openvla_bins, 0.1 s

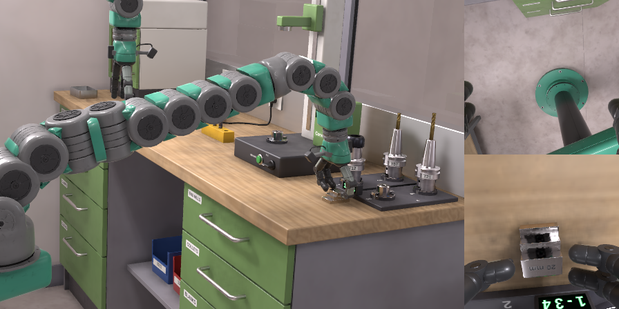R 260 98 1924, 7 93 36, -46 -29 84, 45, tips 0 -32 129, 12 31 130, -12 31 130. L -276 -143 1964, -5 97 24, 30 24 -92, 126, tips 0 75 145, 12 -74 147, -12 -74 147. Camera 1460, 5 -97 -24

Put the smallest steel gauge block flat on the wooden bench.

128 128 128 128 128 128 61 128 129 128 128 124 128 128 124 128 128 128 128 128 128 128 255 128 128 128 128 128 128 128 128 128
